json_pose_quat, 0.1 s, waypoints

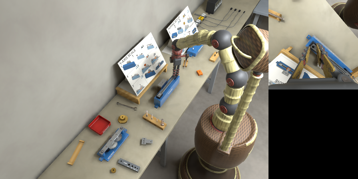R 497 -225 124, 1 -1 -100, -63 78 -1, 26. Base. Camera 13 1050 1472, 38 -54 -75, -86 -51 -7
{"arm": {"position": [0.497, -0.225, 0.124], "rotation": [0.005, -0.334, 0.942, -0.006], "gripper": 0.026}, "base": [0.000, 0.000, 0.000]}

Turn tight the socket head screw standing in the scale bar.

{"arm": {"position": [0.494, -0.224, 0.123], "rotation": [0.002, -0.578, 0.816, -0.005]}, "base": [0.000, -0.001, 0.000]}
